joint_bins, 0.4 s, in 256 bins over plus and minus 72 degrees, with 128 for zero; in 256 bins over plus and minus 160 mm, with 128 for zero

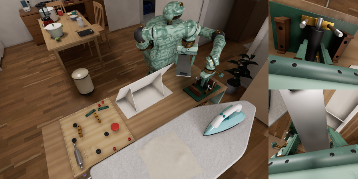R joints 149 31 -115 75 -98 127 37, 533 -227 329, 0 0 -100, -69 -72 0, 79. L joints 110 5 -102 67 -109 99 32, 572 -1 63, 0 -1 -100, 3 -100 1, 31. Torso joints 239. Base. Camera 1049 -831 889, -62 31 -72, 50 86 -6

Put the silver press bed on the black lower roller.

128 128 128 128 128 128 128 161 127 128 128 129 127 127 130 2 128 128 128 128
